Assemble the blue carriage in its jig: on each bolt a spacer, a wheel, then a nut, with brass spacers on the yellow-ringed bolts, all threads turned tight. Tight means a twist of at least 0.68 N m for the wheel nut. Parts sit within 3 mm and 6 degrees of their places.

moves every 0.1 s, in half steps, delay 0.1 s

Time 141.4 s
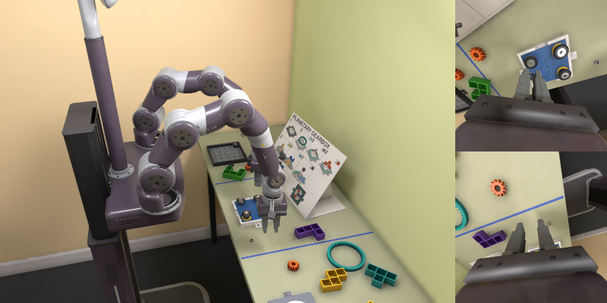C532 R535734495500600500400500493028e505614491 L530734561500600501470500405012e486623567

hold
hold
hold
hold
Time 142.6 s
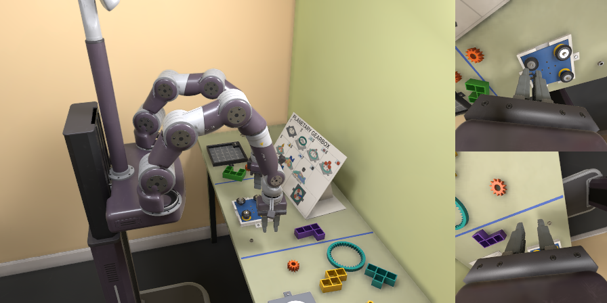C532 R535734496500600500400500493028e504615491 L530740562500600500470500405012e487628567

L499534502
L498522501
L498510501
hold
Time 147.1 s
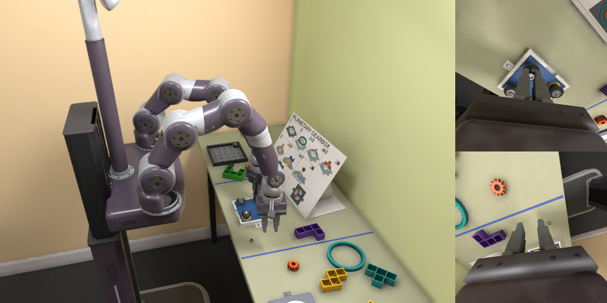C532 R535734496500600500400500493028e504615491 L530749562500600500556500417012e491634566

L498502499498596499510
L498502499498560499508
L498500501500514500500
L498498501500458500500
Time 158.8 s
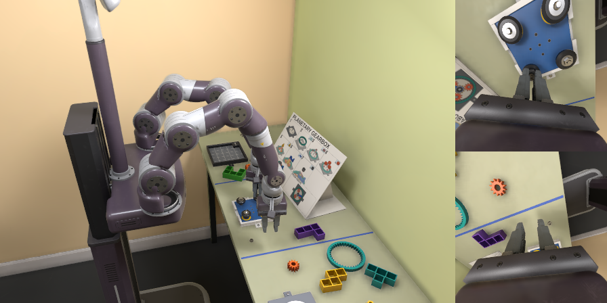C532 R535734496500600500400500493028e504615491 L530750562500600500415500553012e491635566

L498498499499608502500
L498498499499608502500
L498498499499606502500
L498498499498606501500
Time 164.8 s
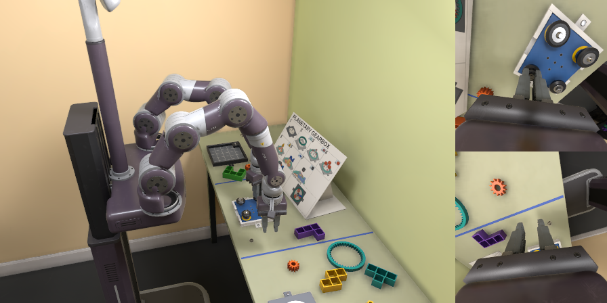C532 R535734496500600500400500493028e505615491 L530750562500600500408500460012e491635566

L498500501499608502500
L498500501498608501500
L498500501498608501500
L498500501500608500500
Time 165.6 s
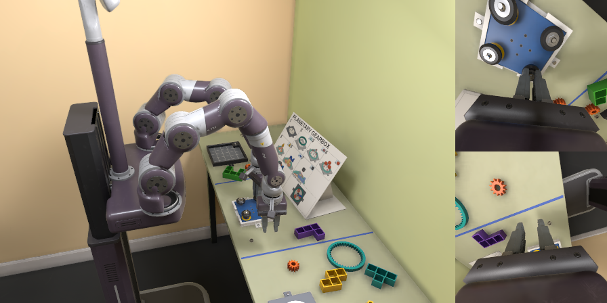C532 R535734496500600500400500493028e505615491 L530750562500600500467500594012e491635566

L500500500499608502500
L500500500500608500500
L498500499498610499500
L498500499498610499500
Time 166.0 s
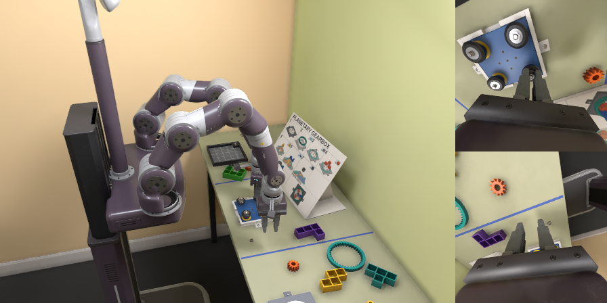C532 R535734496500600500400500493028e505615491 L530750562500600500547500588012e491635566

L498500499500608500500
Re502500501 L498500499499608502500e496508501
L498500499498608501500
L498500499498608499500
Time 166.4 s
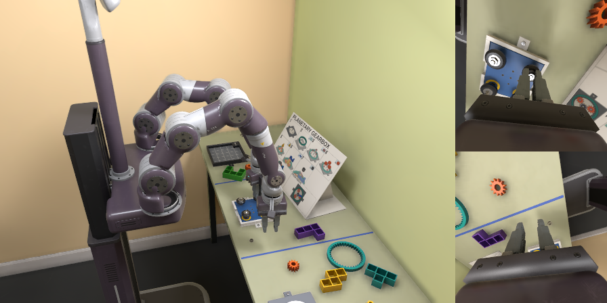C532 R535734496500600500400500493028e505615491 L530750563500600500597500526012e491636566

L498500499500608500500
L498500499500610500500
L498500499498610499500
L498500499498608501500
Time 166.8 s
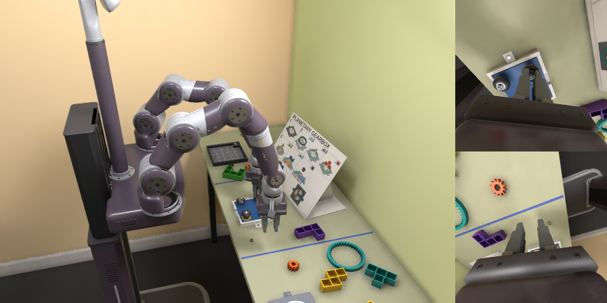C532 R535734496500600500400500493028e505615491 L530750563501600500585500447012e491635566

L498500499499608502500
L498500499500608500500
L498500499498602499510
L498500499498564501508
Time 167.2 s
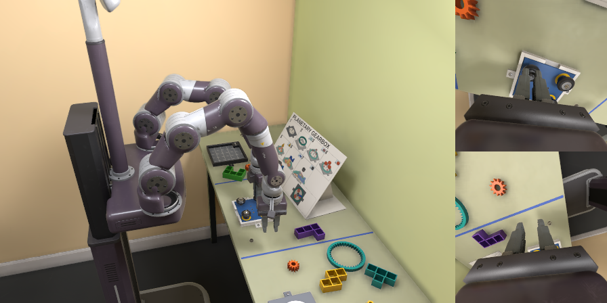C532 R535734496500600500400500493028e505615491 L530750562500600500521500402022e491636566

L498498499500522500500
hold
L498498501500492500500
L498498501500456500500
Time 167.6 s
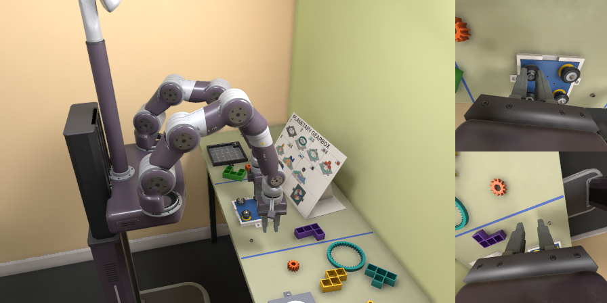C532 R535734496500600500400500493028e505615491 L530750562500600500513500401020e491636566

L498498499500418500500
L498498499500400500500
L498498501502396499500
L498498501502396499500
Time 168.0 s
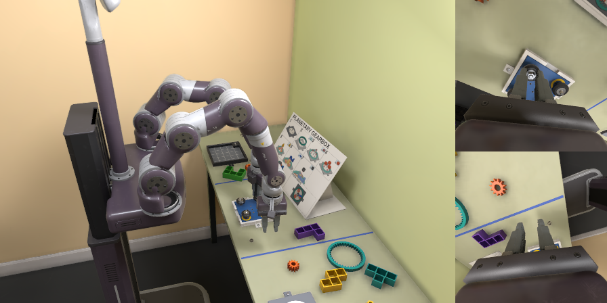C532 R535734496500600500400500493028e505615491 L530750562500600500573500432020e491635566

L498498499500396500500
L498498499500396500500
L499498502500396500500
L498498501500398500500
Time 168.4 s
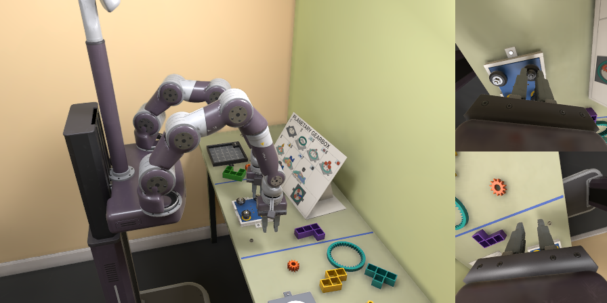C532 R535734496500600500400500493028e505615491 L530750562500600500600500504020e491635566

L498498499502398501500
L498498499502396501500
L498500499501396498500
L498500501501396498500
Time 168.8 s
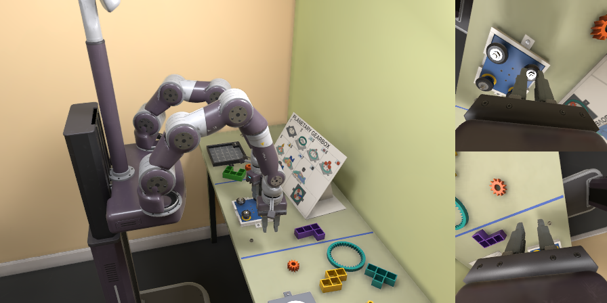C532 R535734496500600500400500493028e505615491 L530750562500600500568500573020e491635566

L498498501500396500500
L498498501500396500500
L498498499502398501500
L498498499502398501500
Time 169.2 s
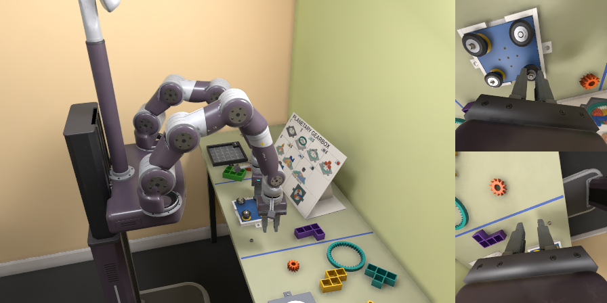C532 R535734496500600500400500493028e505615491 L530750562500600500497500600020e491635566

L498498499501396498500
L498498501501396498500
L498498501500396500500
L498498499500396500500
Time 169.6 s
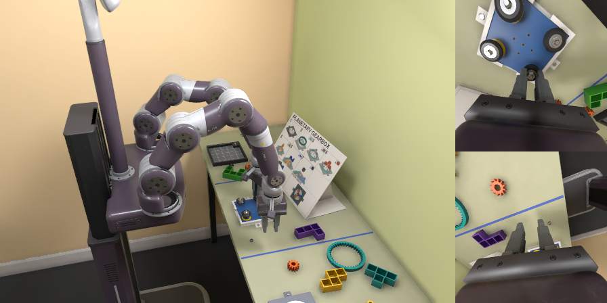C532 R535734496500600500400500493028e505615491 L530750562499600500427500568020e491635566

L500498500501404498500
L498498499501440498500
hold
L498498501500498500500
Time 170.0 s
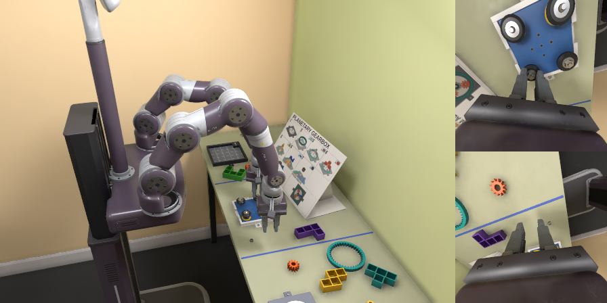C532 R535734496500600500400500493028e505615491 L530750562500600500404500528020e491635566

hold
L498498501500500500480
L498498499
hold
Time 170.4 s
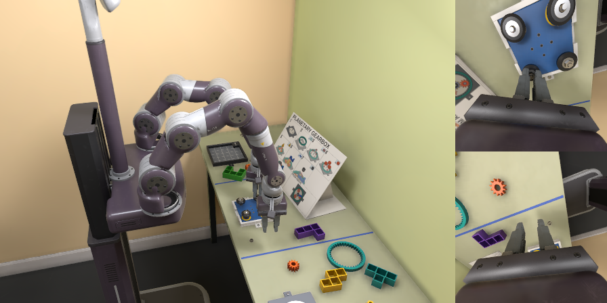C532 R535734496500600500400500493028e505615491 L530750562500600500404500528012e491635566

hold
L498498499500508500500
L498498499500544500500
L498498499500582500500
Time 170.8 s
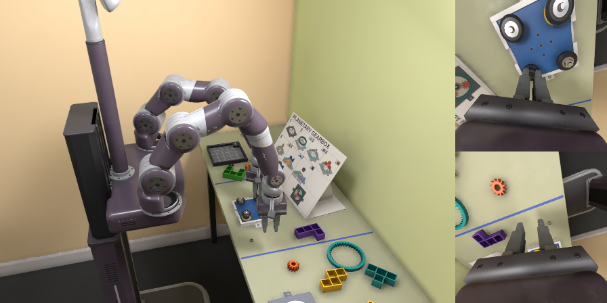C532 R535734496500600500400500493028e505615491 L530750562500600500409500542012e491635566

L498498499498600501500
L498498499498604501500
L498498499500604500500
L498498499500604500500
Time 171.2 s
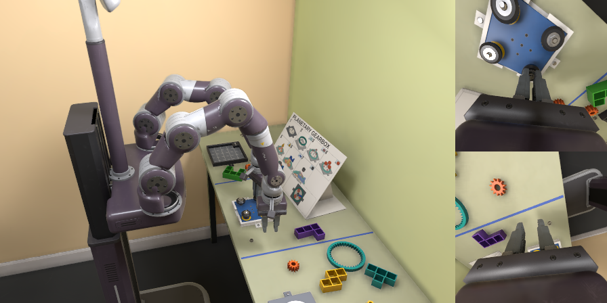C532 R535734496500600500400500493028e505615491 L530750562500600500464500593012e491635566

L498498499500604500500
L498498499498604499500
L498498499498604501500
L500498500499602502500
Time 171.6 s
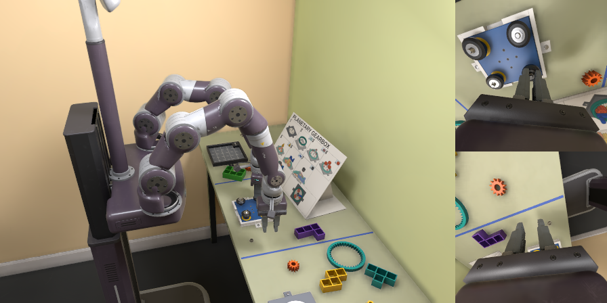C532 R535734496500600500400500493028e505615491 L530750562500600500541500591012e491635566

L500498500500602500500
L498498499498604499500
L498498499498604499500
L498498499498604499500
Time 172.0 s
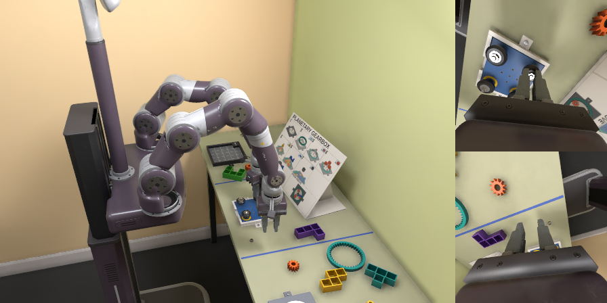C532 R535734496500600500400500493028e505615491 L530750562500600500593500536012e491635566

L498500499500604500500
L498500499500604500500
L498500499498604501500
L498500499498596501500
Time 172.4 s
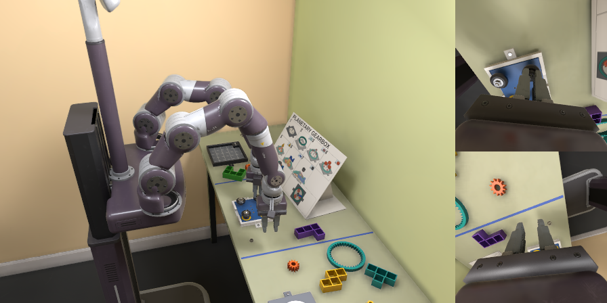C532 R535734496500600500400500493028e505615491 L530750562500600500591500460012e491635566

L498498499500560500500
hold
L498498499500506500500
hold
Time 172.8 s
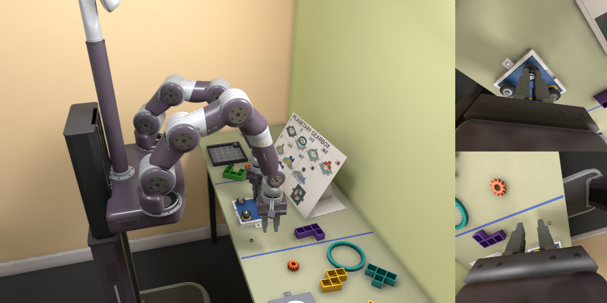C532 R535734496500600500400500493028e505615491 L530750562500600500579500438012e491635566

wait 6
R493498504500490500496 L499498498500504500510
R484498512500478500500 L499496498500504500509
R475498522500460500500 L496488499
R467498531501444498500 L496478501
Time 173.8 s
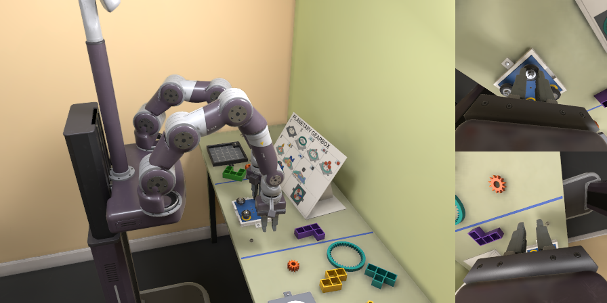C532 R533734498499600500402499482024e504614493 L530750562500600500578500437021e491634566

R459498539502428499500 L497460503500498500500
R453500543502420501500 L497446510500494500507
R457510538500428500500 L498444524500480500500
R465522532500440500500 L497452543500464500500
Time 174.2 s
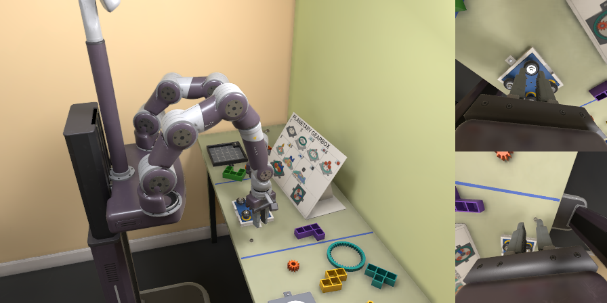C532 R525735506500600500425500433024e500613499 L530741564500600500580500440028e488627568

R475536522502458501500 L497468565500444500500
R486548513502476501500 L498482586500426500500
R495548505500490500500 L496492598500416500500
R498540501 L495498604502410501500
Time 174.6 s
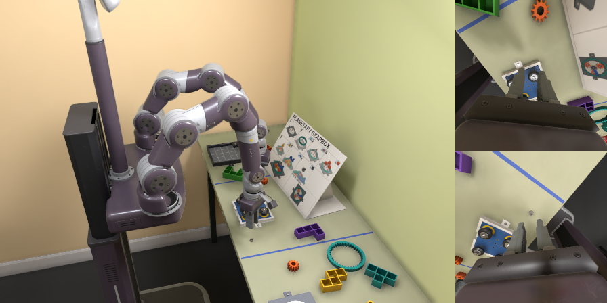C532 R521744510500600500447500415024e504620504 L530734579501600500598499482028e486623578

R496526499 L494500606502408501500
R496514499 L494500606502408501500
L495498604502410501500
L495498604502410501500
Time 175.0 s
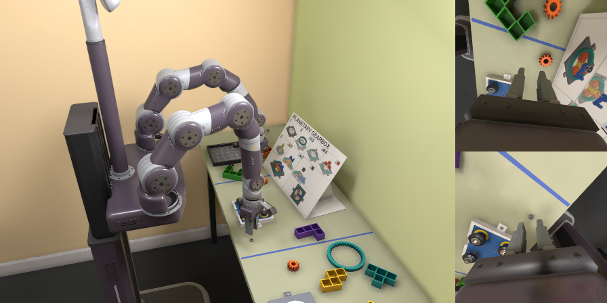C532 R520749510500600500447500415024e506624504 L529735603500600500587500549028e485625592

L494500606502412501500
L494500606502412501500
L496500607502412501500
L497502605502416501500
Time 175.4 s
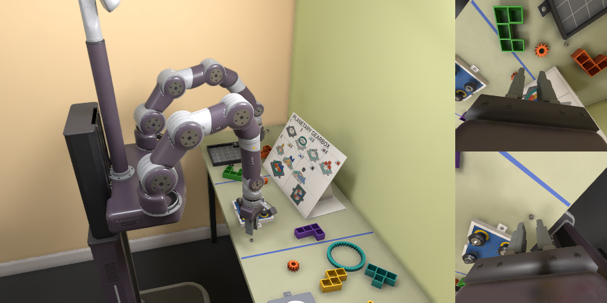C532 R520749510500600500447500415024e506624504 L528734626500600499538501592028e484630605

L496510592502424501500
L496518578502436501500
L497534557502454499500
L499546535502472499500
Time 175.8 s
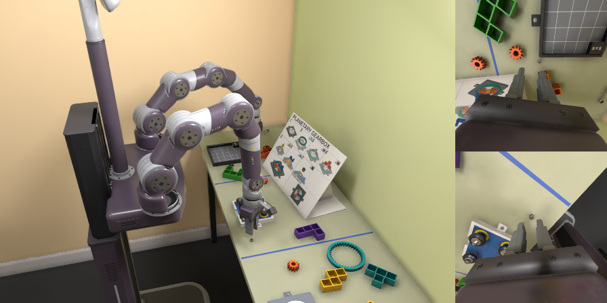C532 R520749511500600500447500415024e506624504 L528737645499600499486501599028e483639615

L500548515502488501500
L499544504502496501500
L499530498
L499514498
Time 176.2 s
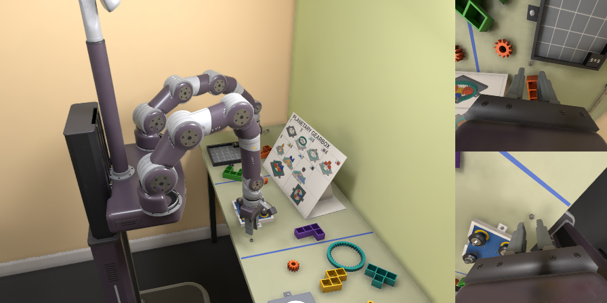C532 R520749511500600500447500415024e506624504 L528748648499600499477500597028e485647617

L499504498
L499500498
hold
hold
hold
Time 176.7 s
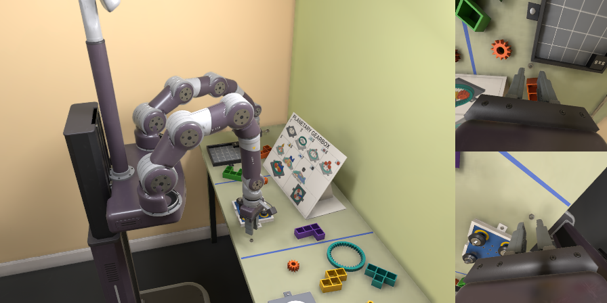C532 R520749511500600500447500415024e506624504 L528749648499600500477500597028e485647617

hold
R499498496
hold
hold
R499500498
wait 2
R499508498500510500500 L499506496501510498496
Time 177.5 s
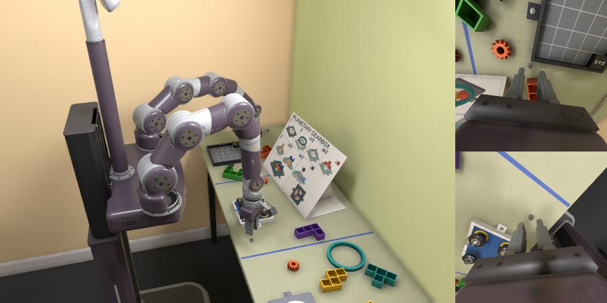C532 R520749510500600500447500415024e506624504 L528749648499600500477500597028e485647617

R499518498500520500500 L499516496501520498500
R499530498500528500500 L499530496500526500500
R499540498501530498500 L499538498500530500500
R498540499501524498500 L499538498500522500500
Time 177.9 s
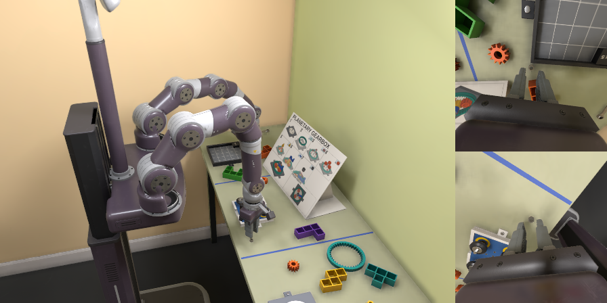C532 R520755510500600500434500425024e509630505 L528754648500600500493500600024e486652617

R498534499500512500500 L499532498500510500500
R499520498500504500500 L499520498501504498500
R499510498500502500476 L499510498501502498476
hold
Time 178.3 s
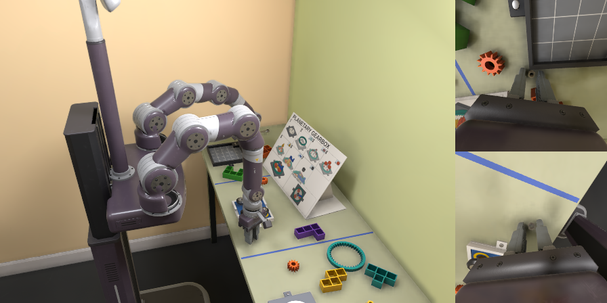C532 R521761510500600500427500431024e510635506 L528761648500600500501500600023e486657618

hold
hold
L498496499
R499490498 L498488499
R499476498 L499476498
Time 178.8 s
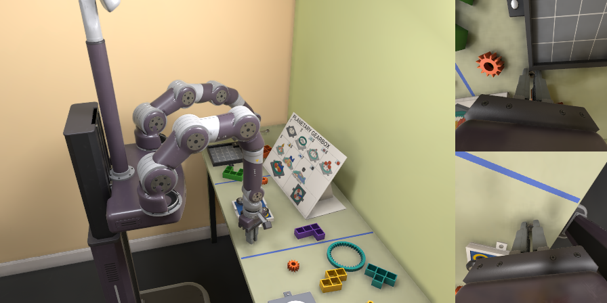C532 R521761510500600500427500431012e510634506 L528760648500600500501500600012e486656618

R499458498 L499456498
R498440499 L499438498
R499426498 L497424497
R499420496 L498418493500496500500
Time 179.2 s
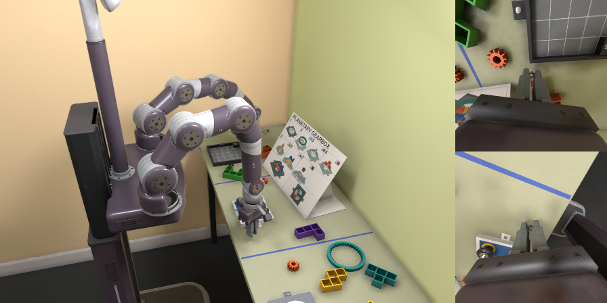C532 R521748510500600500427500431012e505623504 L528748648501600500501500600012e485646616

R506426485500506500500 L497426479499484502500
R515440469500512500500 L496442462499472502500
R524460448499520502500 L494462438502456501500
R535478433499526502500 L491476417500440500500
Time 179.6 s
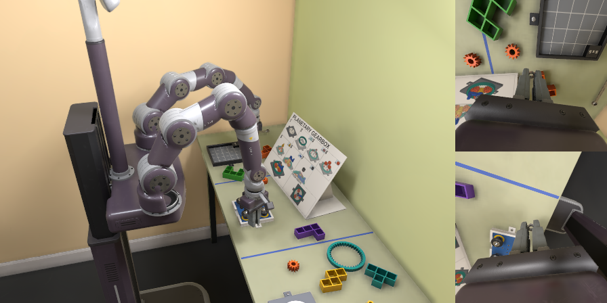C532 R524735504500600500422500438012e500613496 L527736640500600501480499598012e483633610

R541490418500530500500 L489488402499430502500
R544496412500532500500 L487496395499426502500
R540500420498528499500 L487498393500426500500
R533500430498522499500 L487498393498426499500
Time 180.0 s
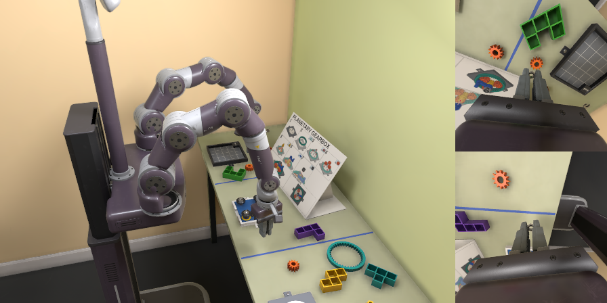C532 R533734486499600501410500456012e504614484 L525734618500600501432499574012e482625599

R524500450499516498500 L487500393498426499500
R515500469499512498500 L487500393500428500500
R506500485 L487500395500430500500
L487498395498430499500
